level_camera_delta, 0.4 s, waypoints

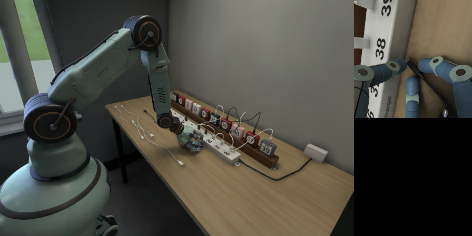R 131 539 705, 69 71 15, -69 71 -15, 19, tips 0 -18 147, 15 8 146, -15 8 146. Base. Camera 556, 2 48 88, 100 -3 0

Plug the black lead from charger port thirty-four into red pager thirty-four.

R502503500500500500491t500506500i496499501m504498501 B500500500
